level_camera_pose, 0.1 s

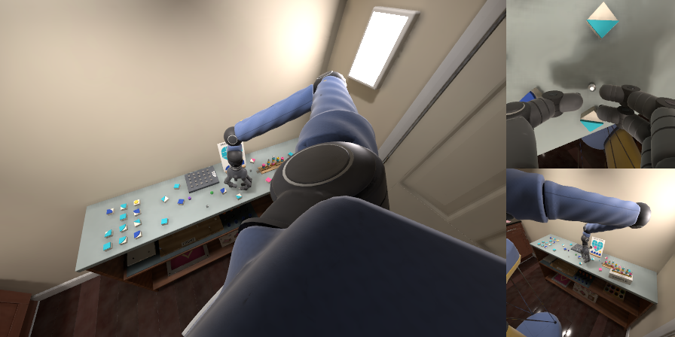R -86 844 603, 1 100 0, 100 -1 -9, 19, tips 0 -22 159, 15 20 160, -15 19 160. Base. Head -58 48. Camera 879, 0 75 66, 100 0 0
R479711401501600500600499491019t500500500i500500500m500500500 B500500500 E500500

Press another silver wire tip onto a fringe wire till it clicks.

R479712401501600500600499491019t500499500m500499500
